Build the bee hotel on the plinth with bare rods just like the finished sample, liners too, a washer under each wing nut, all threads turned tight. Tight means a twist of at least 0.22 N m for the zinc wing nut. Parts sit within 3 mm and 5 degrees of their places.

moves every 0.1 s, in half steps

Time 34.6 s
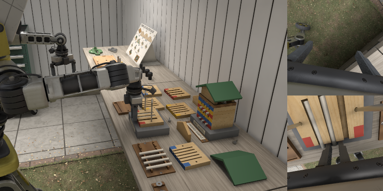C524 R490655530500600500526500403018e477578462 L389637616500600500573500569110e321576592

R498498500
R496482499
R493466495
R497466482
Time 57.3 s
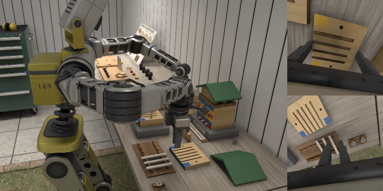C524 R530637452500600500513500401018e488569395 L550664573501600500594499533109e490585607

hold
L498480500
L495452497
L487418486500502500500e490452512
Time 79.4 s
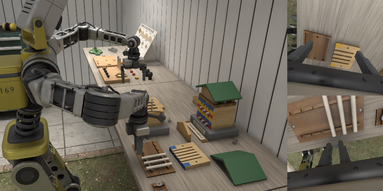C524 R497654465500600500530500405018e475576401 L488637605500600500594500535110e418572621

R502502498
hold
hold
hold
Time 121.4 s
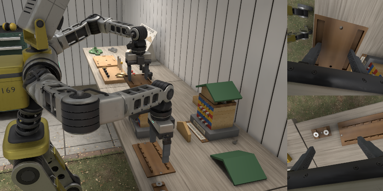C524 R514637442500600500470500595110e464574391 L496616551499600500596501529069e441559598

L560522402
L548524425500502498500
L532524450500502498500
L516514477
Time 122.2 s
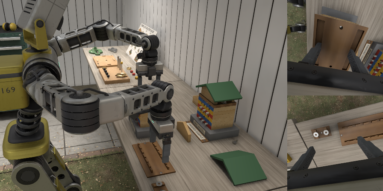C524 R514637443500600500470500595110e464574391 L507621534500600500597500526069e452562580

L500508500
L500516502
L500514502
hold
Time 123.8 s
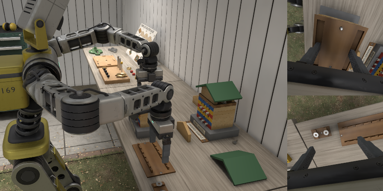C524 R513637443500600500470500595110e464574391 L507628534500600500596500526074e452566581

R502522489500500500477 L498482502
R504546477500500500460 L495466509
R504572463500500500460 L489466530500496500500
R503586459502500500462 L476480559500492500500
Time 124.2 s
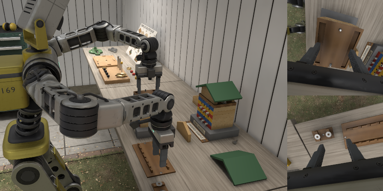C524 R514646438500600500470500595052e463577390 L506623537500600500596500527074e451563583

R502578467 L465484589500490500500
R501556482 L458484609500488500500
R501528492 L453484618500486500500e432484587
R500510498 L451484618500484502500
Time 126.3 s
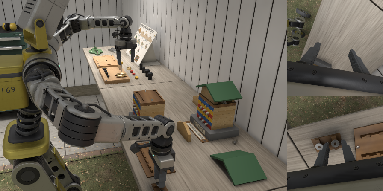C524 R515663433500600500470500596032e463581390 L477612610500600500583500555074e406563624

R500514500
R500504500500500500486
hold
hold
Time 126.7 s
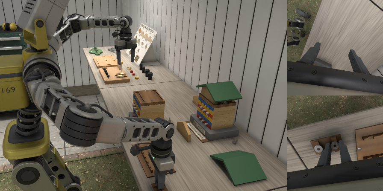C524 R515664433500600500471500596021e464582390 L477612610500600500583500555074e406563624

hold
R500496502
R499476506
R499452516
R495430543
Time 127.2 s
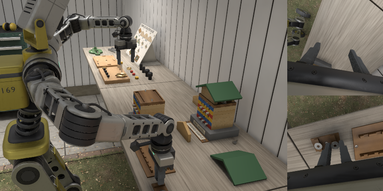C524 R515659435500600500471500596021e463581390 L477612610500600500583500555074e406563624

R492420572
R490424595
R490436607
R487446614e557464557
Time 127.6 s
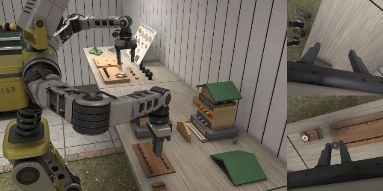C524 R513644453500600499471501596021e471576396 L477612610500600500583500555074e406563624

R488452618e559460569
R488456618e556464578
R488458620e554468588
R486458620e546468591
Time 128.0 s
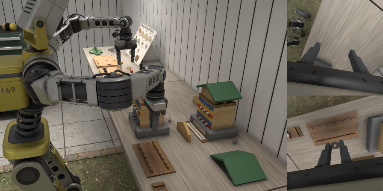C524 R510634479500600499471501596021e483568413 L477612610500600500583500555074e406563624

R486458620
R488460620
R488460620
R488460620
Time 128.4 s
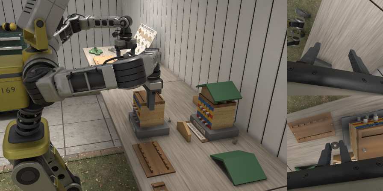C524 R507625504500600499471501596021e491563435 L477612610500600500583500555074e406563624

R488460620
R488464616
R487468614
R487476610
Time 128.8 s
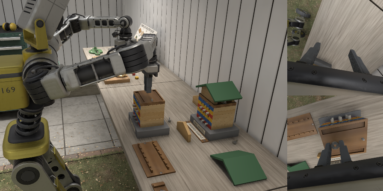C524 R505617529499600499471501596021e491560459 L477612610500600500583500555074e406563624

R490486603
R493504576
R496518547
R499516520
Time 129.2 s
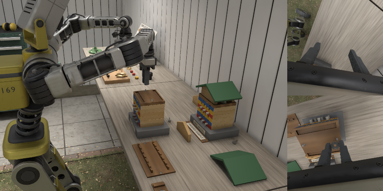C524 R503617546500600499471501596021e488562476 L477612610500600500583500555074e406563624

hold
R500500500
hold
R500502500
R502516500
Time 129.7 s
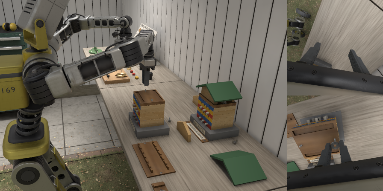C524 R503618547500600500471500596021e487562477 L477612610500600500583500555074e406563624

R502530498502498498500e504504497
R502532498
R502526500
R500524500
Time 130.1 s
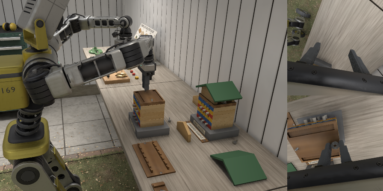C524 R503624547501600501470500595021e488564476 L477612610500600500583500555074e406563624

R500518500
R500510500
hold
hold
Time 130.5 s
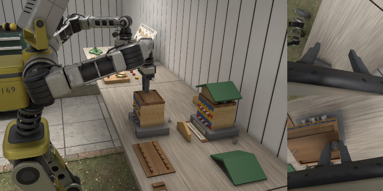C524 R503626547501600501470500595021e488565476 L477612610500600500583500555074e406563624

hold
R500500500500500500511
hold
hold
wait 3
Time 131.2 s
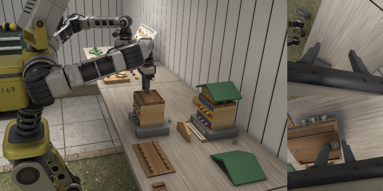C524 R503626547501600501470500595032e488565476 L477612610500600500583500555074e406563624

R500486500
R500464500
R501446492
R502440479
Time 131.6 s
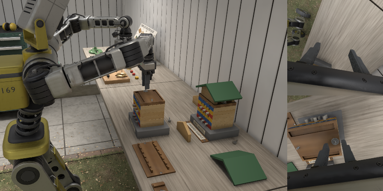C524 R503620547501600501470500595032e488562476 L477612610500600500583500555074e406563624

R506452452
R510474419
R514500392
R514518382
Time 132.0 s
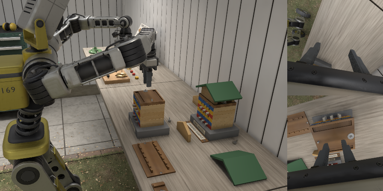C524 R505614531501600501470500595032e490558460 L477612610500600500583500555074e406563624

R514530384
R515536386
R514542384
R514542384
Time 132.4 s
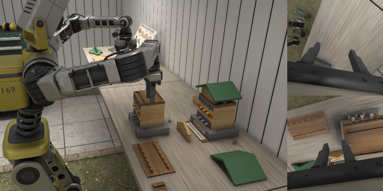C524 R508621506501600501470499595032e491562435 L477612610500600500583500555074e406563624

R515542386e474520399
R513540386
R513540386
R514542384
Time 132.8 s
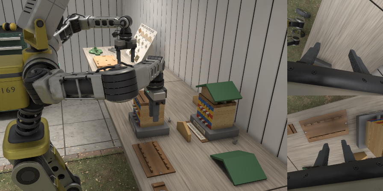C524 R511630481501600501470499595032e484567414 L477612610500600500583500555074e406563624

R515542386
R515540386
R513540386
R515542388
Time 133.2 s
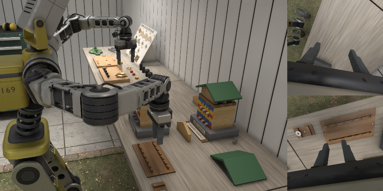C524 R514639457501600501470499595032e472575398 L477612610500600500583500555074e406563624

R514544392
R512546396
R513546400
R513550409
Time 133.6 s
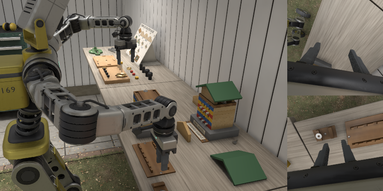C524 R517649434501600501470499595032e462580389 L477612610500600500583500555074e406563624

R510552427
R506548452
R502534475
R501514492
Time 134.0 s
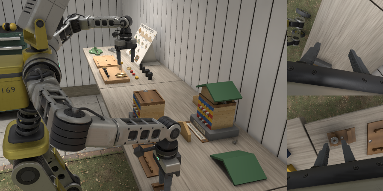C524 R518658423501600501470500595032e459582387 L477612610500600500583500555074e406563624

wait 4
R500500502
hold
R500500502
hold
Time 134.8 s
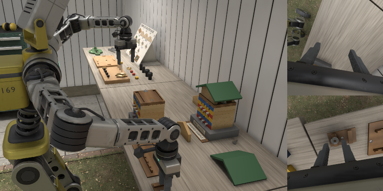C524 R518659423501600501470500595032e459582387 L477612610500600500583500555074e406563624

hold
R498512500500500502500
R498526498498502502500e509498505
R498530498e511498504
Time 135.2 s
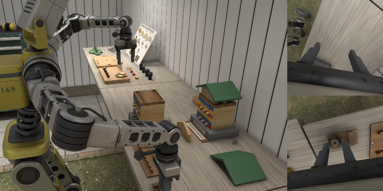C524 R518662423500600500471500596032e460582387 L477612610500600500583500555074e406563624

R498524500500500500500e507500503
R500514500e504502501
R500504500500500500486e502500500
Re500500498
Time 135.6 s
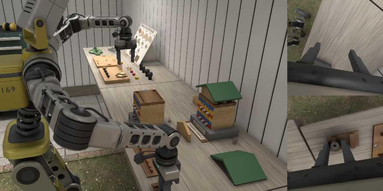C524 R518664423500600500471500596021e461582388 L477612610500600500583500555074e406563624

hold
hold
R500498502
R499484518
R497466541
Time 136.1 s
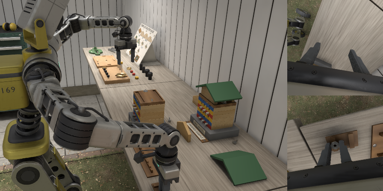C524 R518663424500600500471500596021e461582388 L477612610500600500583500555074e406563624

R494450572
R493442599e535480526
R491442613e550470540
R492444617
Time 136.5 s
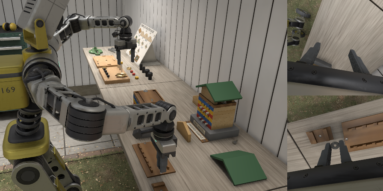C524 R516653440500600500471500596021e468578393 L477612610500600500583500555074e406563624

R490448617
R492448619
R492448619
R490448619
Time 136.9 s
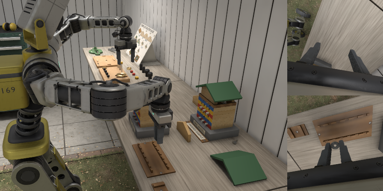C524 R515640469500600500471500596021e480572407 L477612610500600500583500555074e406563624

R490448617e545464586
R490448617
R490446619
R490448619
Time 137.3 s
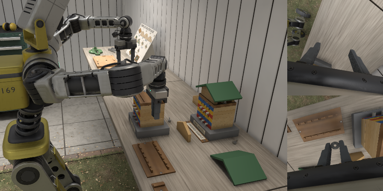C524 R512629494500600500471500596021e489565427 L477612610500600500583500555074e406563624

R492448615
R493452609
R493462587
R496474560
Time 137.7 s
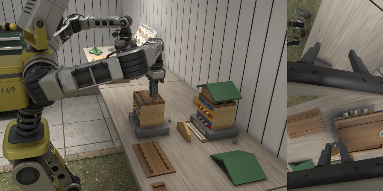C524 R511619517500600499471500596021e492561447 L477612610500600500583500555074e406563624

R499486529
R499496508
hold
hold
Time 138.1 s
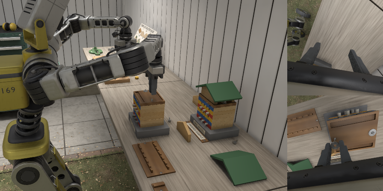C524 R510617520500600500471500596021e492560451 L477612610500600500583500555074e406563624

hold
hold
hold
R502502498
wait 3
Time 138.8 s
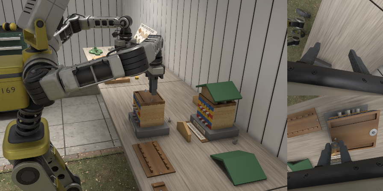C524 R511618520500600500471500596021e492560451 L477612610500600500583500555074e406563624

R498516500
R498530500e502506500
R498534500
R498530502502500500500
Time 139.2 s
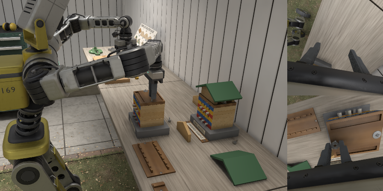C524 R510623520500600500470500596021e492561451 L477612610500600500583500555074e406563624

R500526500
R502518500
R500510500
hold
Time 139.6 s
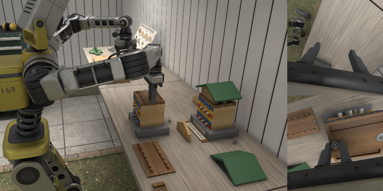C524 R510627520500600501471499596021e493563450 L477612610500600500583500555074e406563624

hold
R500500500500500500511
hold
hold
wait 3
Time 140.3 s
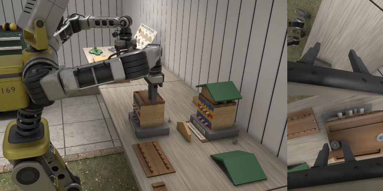C524 R510627520500600501471499596032e493563450 L477612610500600500583500555074e406563624

R500496500
R500474500
R501450496
R505438481
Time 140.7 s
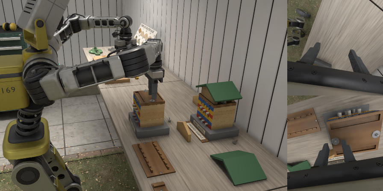C524 R510620520500600501471499596032e492561450 L477612610500600500583500555074e406563624

R512438461500502500500
R522452427500504500500
R531468397500506500500
R534480380498508500500
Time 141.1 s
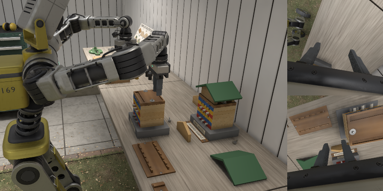C524 R515610502500600501474499597032e490558437 L477612610500600500583500555074e406563624

R536484378498508500500
R536486380500508500500e471504414
R536484380500506500513
R536484380500506500500
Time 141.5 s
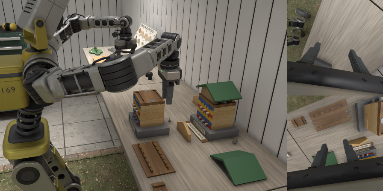C524 R523607476500600501479499598045e484559418 L477612610500600500583500555074e406563624

R536484380498508500500
R536484380498508500500
R536484380498508500517
R536484378500508500500
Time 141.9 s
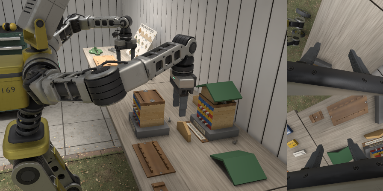C524 R530604454500600501484499599062e477563406 L477612610500600500583500555074e406563624

R536484380500506500500e474504468
R536486380498506500500
R536484380498508500500
R536484380498508500500
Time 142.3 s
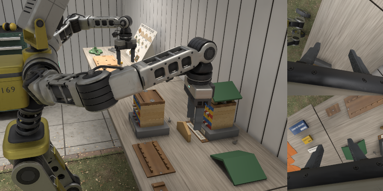C524 R538600425499600501490499600062e473564401 L477612610500600500583500555074e406563624

R536484380500508498500
R535486384500506498500
R534486391498506500500
R528488414498506500500
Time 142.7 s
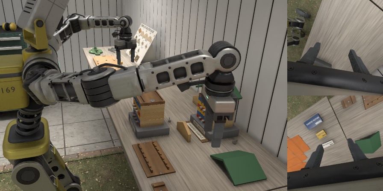C524 R544597403499600501495498600062e476563404 L476612610500600500583500555074e406563624

R520492442498504498500
R511496472
hold
hold
